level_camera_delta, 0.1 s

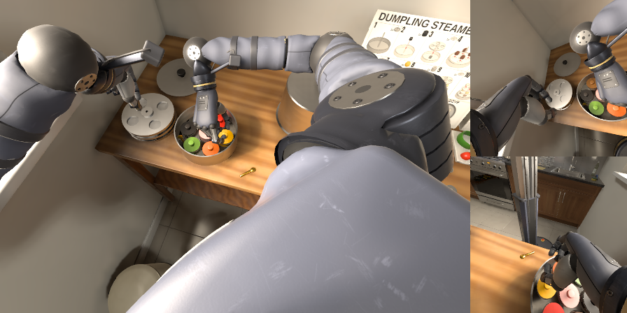R -24 535 320, 44 89 -14, -30 0 -95, 8, tips 17 30 107, 18 64 108, 7 43 74, -10 40 66, -22 39 59. L -218 376 314, 0 100 0, 26 0 -97, 6, tips 15 -32 124, 16 -62 125, 6 -44 74, -10 -41 66, -21 -39 60. Base. Head -45 65. Camera 1520, 0 91 42, 100 0 0

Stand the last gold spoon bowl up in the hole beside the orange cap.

R514514483503485511499t500500500i500500500m500500500r500500499l500500500 L500500500500500500499t500500500i500500500m500500500r500500500l501500500 E501500
